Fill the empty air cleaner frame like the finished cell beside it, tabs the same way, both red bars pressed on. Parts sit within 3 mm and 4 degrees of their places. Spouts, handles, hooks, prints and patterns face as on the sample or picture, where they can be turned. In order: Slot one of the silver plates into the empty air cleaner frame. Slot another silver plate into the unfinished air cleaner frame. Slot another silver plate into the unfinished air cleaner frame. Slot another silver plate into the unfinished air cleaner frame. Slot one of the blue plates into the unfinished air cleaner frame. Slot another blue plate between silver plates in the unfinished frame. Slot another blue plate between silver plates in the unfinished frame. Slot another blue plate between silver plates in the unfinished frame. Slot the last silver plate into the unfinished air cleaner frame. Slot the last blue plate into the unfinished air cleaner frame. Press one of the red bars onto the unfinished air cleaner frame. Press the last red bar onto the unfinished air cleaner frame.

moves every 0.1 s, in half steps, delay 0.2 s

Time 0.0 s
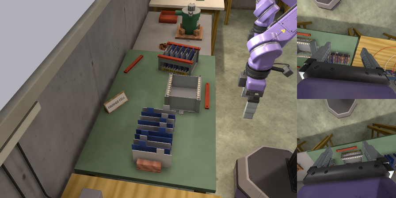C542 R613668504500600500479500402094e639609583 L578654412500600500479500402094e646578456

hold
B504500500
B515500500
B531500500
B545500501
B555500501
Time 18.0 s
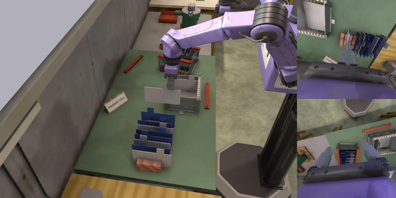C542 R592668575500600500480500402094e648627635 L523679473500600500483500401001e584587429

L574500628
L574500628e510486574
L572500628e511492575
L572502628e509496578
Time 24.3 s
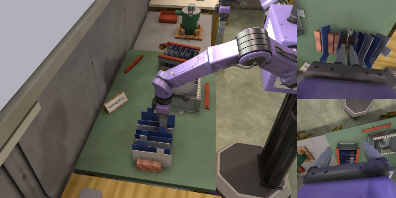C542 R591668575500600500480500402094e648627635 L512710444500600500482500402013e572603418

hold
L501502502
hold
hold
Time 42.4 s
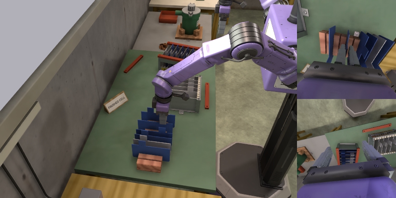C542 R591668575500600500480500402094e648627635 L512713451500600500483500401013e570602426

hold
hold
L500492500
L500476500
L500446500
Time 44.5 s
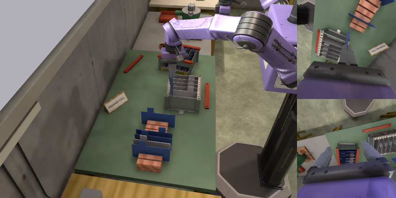C542 R591668575500600500480500402094e648627635 L523679490500600499400500504001e574595429

L531500604502630499500
L529500607500632500500e464544555
L532500612501632502500e466548561
L533502616502630499500
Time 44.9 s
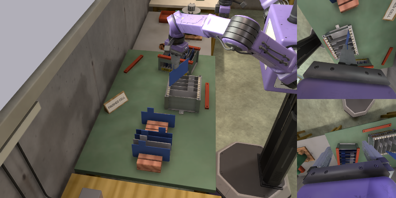C542 R591668575500600500480500402094e648627635 L528679509500600500435500576001e567602438

L533508622502628499500
L531524610502606499500
L524548587503572501500
L518560555501538502500
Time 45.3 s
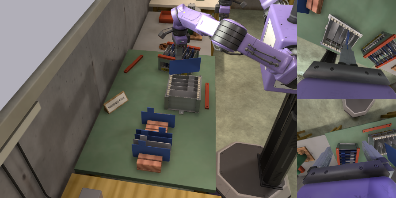C542 R591668575500600500480500402094e648627635 L533680528500600500500500600001e563610451

L508558527
L504544509
L501528502
L500514500502500499500
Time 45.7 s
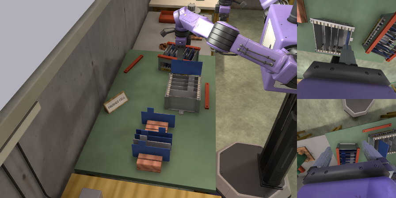C542 R591668575500600500480500402094e648627635 L535689535499600500517501599001e562616458

L500506500
hold
hold
hold
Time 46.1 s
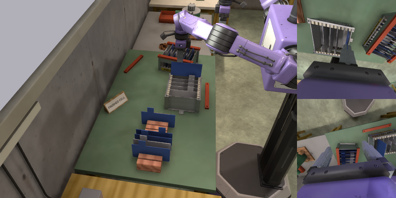C542 R591668575500600500480500402094e648627635 L535691535500600500517500598001e561617457

hold
L500512500e496512500
L500528500e492520501
L499550498
L499568498
L500586500
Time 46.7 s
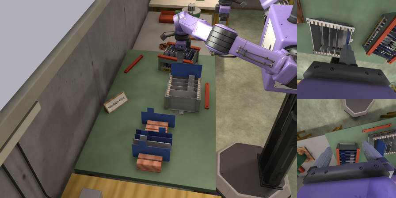C542 R592668575500600500480500402094e648627635 L535693535500600500517500599001e561618457

L500594500
L500584500
L500564500
L502542499e494530507
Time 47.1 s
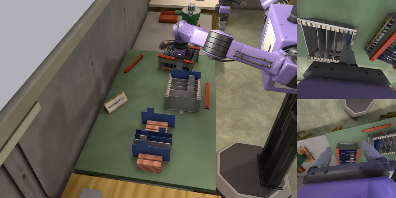C542 R591668575500600500480500402094e648627635 L535707535500600500517500599001e559626459

L502524499e496520501
hold
L500504500500500500500
hold
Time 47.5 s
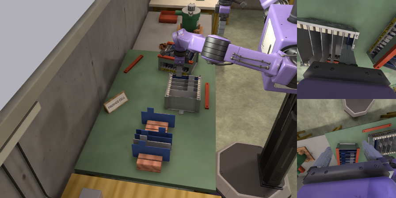C542 R591668575500600500480500402094e648627635 L535714535500600500517500599001e558629460

hold
L500502500500500500512
hold
hold
hold
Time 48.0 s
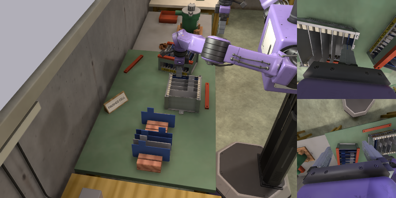C542 R592668575500600500480500402094e648627635 L535714535500600500517500599013e558630460

L500496500
L500480500
L499458498
L498424494
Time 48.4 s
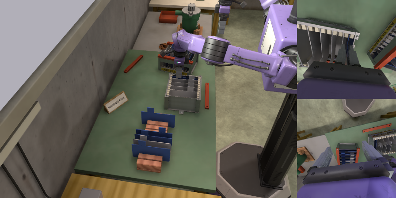C542 R591668575500600500480500402094e648627635 L535715535500600500517500599013e558630460

L492398484
L479402457
L461422423e500464429
L445456395e496484409
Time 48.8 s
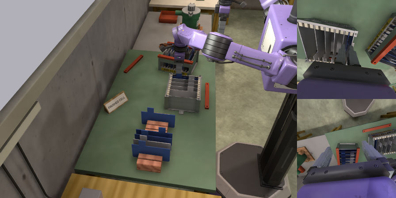C542 R591668575500600500480500402094e648627635 L534703534500600500517500598013e559622456

L434480378e495498401
L431494368e500502401
L430498366e503508404
L430500366e507512409
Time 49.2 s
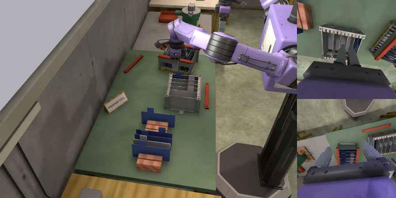C542 R591668575500600500480500402094e648627635 L526695518500600501517499599013e559620441

L431500368e510516416
L430502366e512516422
L430500366e514518428
L430502366e514520437
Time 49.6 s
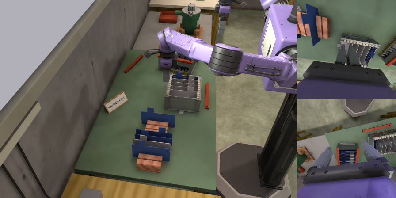C542 R592668575500600500480500402094e649627635 L514695497500600501517499598013e560622427

L431508370e513522445
L441532390e508530460
L455558414e502536473
L473574448e497536488
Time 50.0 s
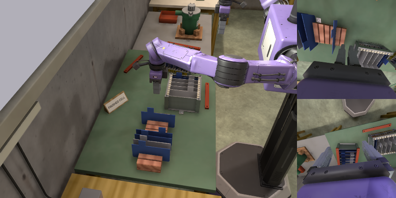C542 R592668575500600500480500402094e649627635 L504695478500600501517499598013e562624419

L488576475e494538496
L494564491e494530502
L499552498
L500536500
